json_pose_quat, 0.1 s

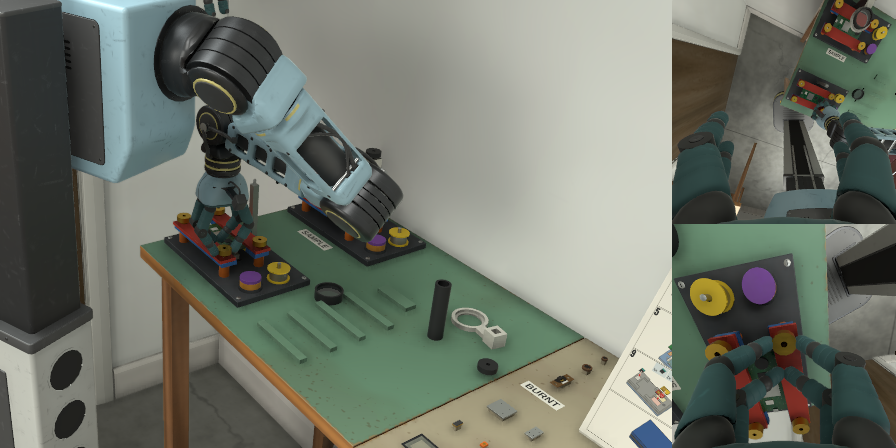R 291 -56 68, 0 0 -100, -85 53 0, 20, tips 18 -18 131, 19 18 131, -19 7 128, -19 -7 128. L 398 108 438, 0 0 -100, 0 -100 0, 112, tips 19 66 131, 19 -66 131, -19 -66 131, -19 66 131. Base. Camera -737 -825 759, 79 42 -45, 50 -86 8
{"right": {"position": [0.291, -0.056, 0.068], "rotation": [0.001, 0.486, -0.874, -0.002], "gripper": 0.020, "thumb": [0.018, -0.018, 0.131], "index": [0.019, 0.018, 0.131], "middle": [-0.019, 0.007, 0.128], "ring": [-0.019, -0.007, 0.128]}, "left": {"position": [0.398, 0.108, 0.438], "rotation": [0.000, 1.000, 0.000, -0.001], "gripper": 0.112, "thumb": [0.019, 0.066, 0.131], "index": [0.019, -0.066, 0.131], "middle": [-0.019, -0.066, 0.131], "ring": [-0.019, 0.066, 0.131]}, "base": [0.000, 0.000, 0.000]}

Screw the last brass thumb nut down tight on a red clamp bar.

{"right": {"position": [0.299, -0.066, 0.067], "rotation": [-0.002, 0.166, -0.986, 0.002], "gripper": 0.005, "thumb": [0.019, -0.012, 0.129], "index": [0.018, 0.008, 0.128], "middle": [-0.019, 0.010, 0.129], "ring": [-0.019, -0.010, 0.129]}, "left": {"position": [0.397, 0.108, 0.438]}}
